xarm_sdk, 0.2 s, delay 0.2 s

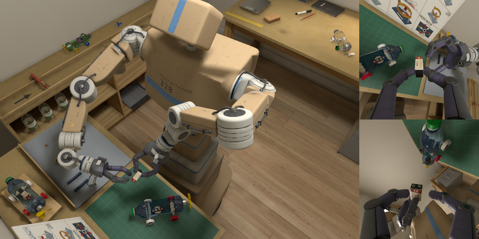R 447 12 159, -36 91 -22, -57 -40 -71, 37, tips 0 -27 130, 0 26 131. L 418 35 180, 59 -33 -74, 17 -84 51, 10, tips 0 14 145, 0 -13 146. Base. Camera 710 410 1087, -50 -34 -79, -56 83 0
right.set_servo_cartesian([447.5, 12.2, 159.0, -107.0, 41.7, 10.2])
right.set_gripper_position(247)
right.move_thumb(0.0, -26.7, 130.1)
right.move_index(0.0, 26.5, 130.7)
left.set_servo_cartesian([417.8, 35.4, 180.4, 145.5, -26.0, 28.3])
left.set_gripper_position(69)
left.move_thumb(0.0, 14.0, 144.8)
left.move_index(0.0, -12.8, 145.7)
base.move(0.0, 0.0, 0.0)

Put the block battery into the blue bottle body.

right.set_servo_cartesian([459.1, -53.6, 177.9, -106.9, 41.9, 10.4])
right.set_gripper_position(245)
right.move_thumb(0.0, -26.9, 129.5)
right.move_index(0.0, 26.6, 130.8)
left.set_servo_cartesian([428.9, 72.2, 176.8, 146.1, 2.4, 60.9])
left.set_gripper_position(0)
left.move_thumb(0.0, -18.9, 124.2)
left.move_index(0.0, 31.9, 111.3)
base.move(0.1, 0.1, 0.0)
